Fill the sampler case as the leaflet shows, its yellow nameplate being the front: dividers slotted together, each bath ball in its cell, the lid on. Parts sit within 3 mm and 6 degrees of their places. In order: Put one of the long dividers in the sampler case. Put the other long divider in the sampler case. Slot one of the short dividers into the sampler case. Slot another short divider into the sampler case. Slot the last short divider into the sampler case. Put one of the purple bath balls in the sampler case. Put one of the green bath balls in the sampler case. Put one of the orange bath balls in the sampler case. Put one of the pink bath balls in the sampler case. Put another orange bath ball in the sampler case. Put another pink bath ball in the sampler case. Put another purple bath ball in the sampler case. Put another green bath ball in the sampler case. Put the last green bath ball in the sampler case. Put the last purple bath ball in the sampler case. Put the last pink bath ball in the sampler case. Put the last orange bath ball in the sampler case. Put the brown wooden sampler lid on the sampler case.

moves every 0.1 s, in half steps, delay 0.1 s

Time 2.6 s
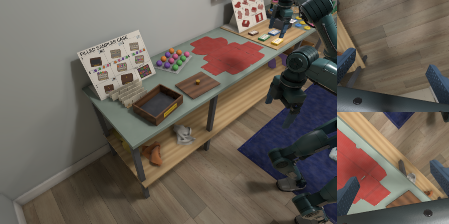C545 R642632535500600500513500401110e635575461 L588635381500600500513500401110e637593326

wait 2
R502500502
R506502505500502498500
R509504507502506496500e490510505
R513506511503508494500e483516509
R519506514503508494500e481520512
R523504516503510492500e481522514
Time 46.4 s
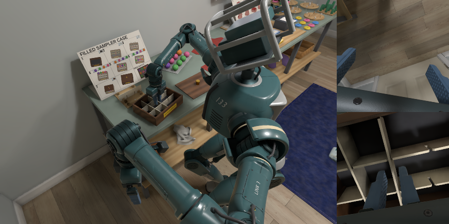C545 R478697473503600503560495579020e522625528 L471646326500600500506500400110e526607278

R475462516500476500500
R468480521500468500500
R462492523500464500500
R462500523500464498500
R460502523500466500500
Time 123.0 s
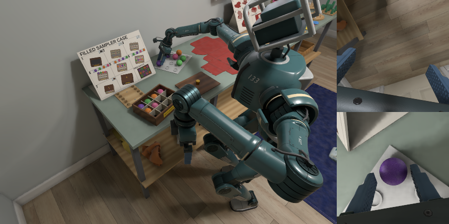C545 R476705579464592486464500593054e566634563 L507646357500600500508500400110e563608309

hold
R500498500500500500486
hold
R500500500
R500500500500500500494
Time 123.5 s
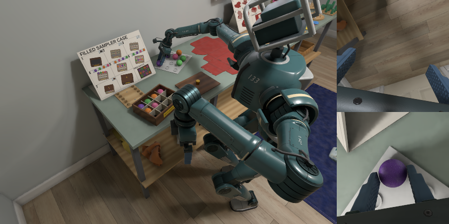C545 R476705579464592486464500593043e566634563 L507646357500600500508500400110e563608309

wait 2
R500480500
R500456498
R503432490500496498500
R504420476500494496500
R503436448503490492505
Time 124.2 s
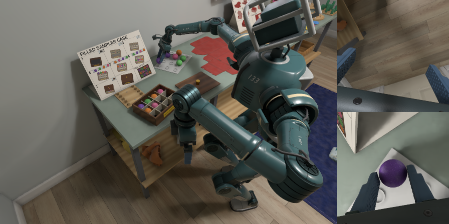C545 R477694577465593486462500593044e568632564 L507646357500600500508500400110e563608309

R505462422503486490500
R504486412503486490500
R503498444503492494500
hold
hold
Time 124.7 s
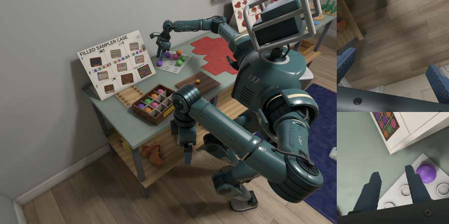C545 R478687561473595486454500589039e568631564 L507646357500600500508500400110e563608309

R502506518500502502514
R507516539498506504500
R512526567495510508500
R513534583495514510500
R512528573497512508500
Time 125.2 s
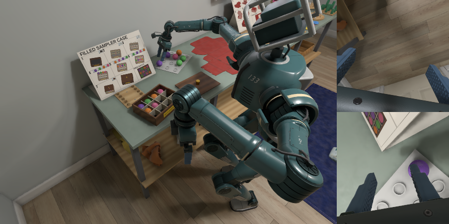C545 R480692574467593486460500592053e571632565 L507646357500600500508500400110e563608309

R510520551499508506500
R504510526
hold
hold
hold
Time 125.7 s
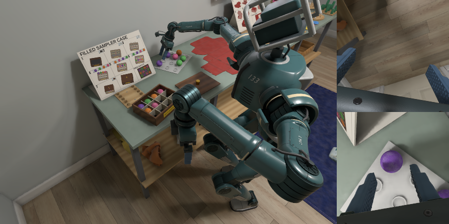C545 R481695581464592486464500593053e572633565 L507646357500600500508500400110e563608309

hold
hold
R496508498
R492520495498500500500
R487536493
R483544492
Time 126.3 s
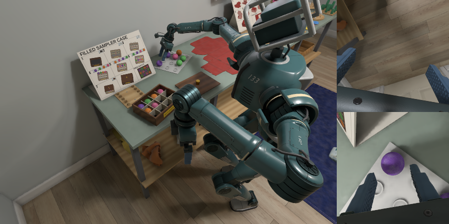C545 R479699580464592486464500593053e569633564 L507646357500600500508500400110e563608309

R485538493
R488524497
R494512497
hold
R500500500
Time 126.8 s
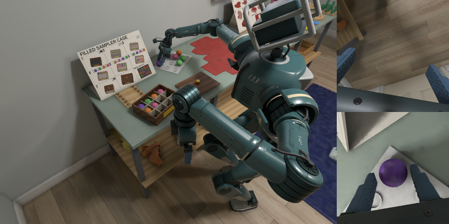C545 R477705579464592486464500593053e566634563 L507646357500600500508500400110e563608309

R500498502500500500486
hold
R500500500
hold
hold
R500500500500500500495
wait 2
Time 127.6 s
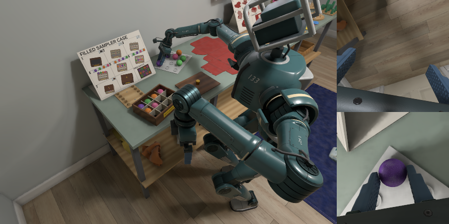C545 R477705579464592486464500593042e566634563 L507646357500600500508500400110e563608309

R500480500
R500456498
R503430488500498498500
R504420474502494496500
R503436448503490492500
R505462422503486490500
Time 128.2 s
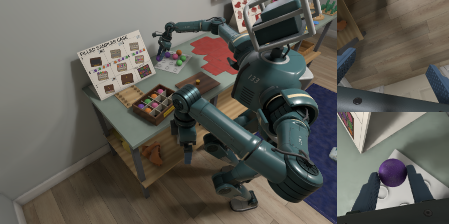C545 R477690575466593486461500592042e569632564 L507646357500600500508500400110e563608309

R505484402505484488500
R505496392505484488500
R504502388505484488500e480490494 Le500500500
R504504388505484488500
R506502388505484490500
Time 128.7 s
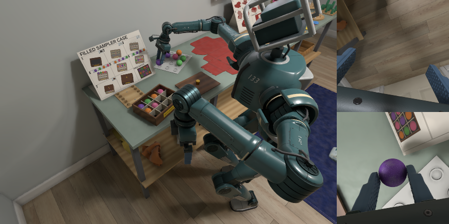C545 R478687545480597487447500585042e565630563 L507646357500600500508500400110e563608309

R508504390505484488500
R506502390505484488500
R506502390507484491500
R506502390507484491500e442484471
R506502390507484491500
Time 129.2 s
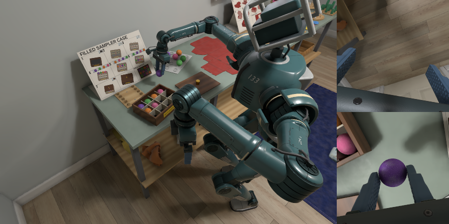C545 R480687518490599491436500577042e551628557 L507646357500600500508500400110e563608309

R504502390507484491500
R506502390507484491500
R506502390507484491500
R505502396509486491500
R503500418507490493500
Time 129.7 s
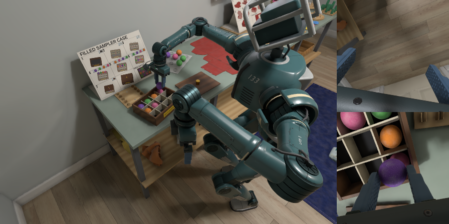C545 R482688488499600498425501566042e532625543 L507646357500600500508500400110e563608309

R503500444502492496500e467488461
R502500472e486490481
R501500492500498500500e496498496
hold
hold
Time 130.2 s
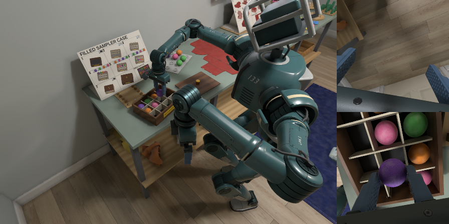C545 R482688478502600500422501562042e528624538 L507646357500600500508500400110e563608309

R500516500
R500532500502500500500
R500540500
R500540500
R500532502
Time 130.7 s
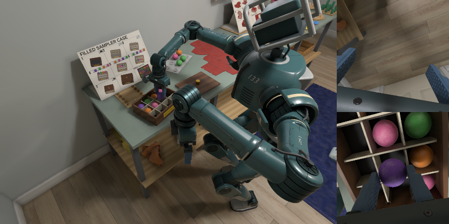C545 R482695478502600501422501562042e527627537 L507646357500600500508500400110e563608309

R500520502500500500510
R500510500500500500503
hold
R500500500
hold
